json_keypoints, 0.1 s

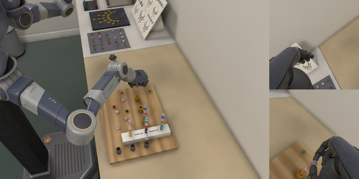R 572 -61 148, -2 16 -99, 95 31 3, 3, tips 17 34 106, 18 58 108, 6 45 63, -10 42 56, -22 42 51. L 505 338 417, 0 0 -100, -100 0 0, 96, tips 15 12 123, 21 -106 124, 4 -106 125, -13 -107 122, -28 -104 102. Base. Camera 390 -814 974, 15 65 -74, 97 -23 -1
{"right": {"points": [573.8, -79.6, 266.1, 561.2, -64.1, 147.2, 582.7, -57.1, 148.0], "thumb": [17.3, 33.7, 106.2], "index": [18.3, 58.1, 107.9], "middle": [6.3, 44.5, 62.7], "ring": [-10.0, 41.9, 56.4], "little": [-21.9, 41.7, 51.4]}, "left": {"points": [505.2, 338.3, 536.8, 446.9, 338.3, 416.9, 562.9, 338.3, 416.7], "thumb": [15.1, 12.0, 123.1], "index": [21.1, -105.7, 124.2], "middle": [4.0, -106.2, 125.3], "ring": [-12.5, -106.9, 121.5], "little": [-28.1, -104.4, 102.2]}, "base": [0.0, 0.0, 0.000]}

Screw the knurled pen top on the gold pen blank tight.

{"right": {"points": [568.5, -79.2, 265.5, 563.0, -60.4, 146.7, 583.0, -60.9, 147.4], "thumb": [17.6, 38.0, 103.7], "index": [19.4, 52.9, 104.9], "middle": [6.3, 44.6, 62.6], "ring": [-10.1, 42.9, 55.9], "little": [-21.4, 41.2, 51.6]}, "left": {"points": [505.1, 338.4, 536.8, 446.8, 338.4, 417.0, 562.8, 338.5, 416.7]}, "base": [0.1, 0.1, 0.000]}
